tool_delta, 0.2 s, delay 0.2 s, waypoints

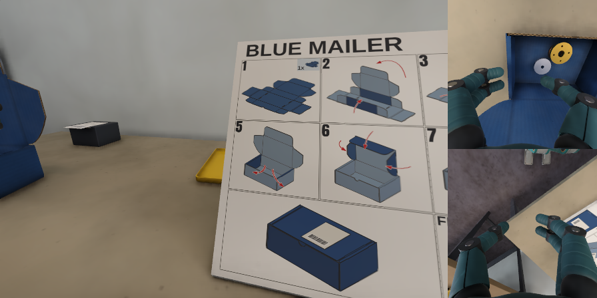R 404 38 -124, -9 99 9, -70 -13 70, 44, tips 0 -31 145, 12 30 147, -12 30 146. L -460 76 307, -2 100 -1, -100 -2 -2, 56, tips 0 37 135, 12 -36 136, -12 -36 136. Base. Head 46 18. Camera 980, 0 31 95, 100 0 0

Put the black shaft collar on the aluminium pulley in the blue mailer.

R499499500500500500499t500500500i500500500m500499500 L485399509501500500501t500500501i500500500m500500500 B500500500
